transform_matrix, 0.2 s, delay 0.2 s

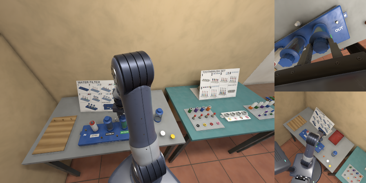R 400 -80 166, -1 1 -100, -68 -73 -1, 44. Base. Camera 6 101 790, 58 -46 -67, -63 -78 0
matrix: 0.729 -0.685 -0.005 0.400 -0.685 -0.729 0.012 -0.080 -0.012 -0.005 -1.000 0.166; gripper: 0.044
base: 0.000 0.000 0.000

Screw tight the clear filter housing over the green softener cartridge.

matrix: 0.989 0.145 -0.008 0.400 0.145 -0.989 0.018 -0.080 -0.005 -0.019 -1.000 0.166
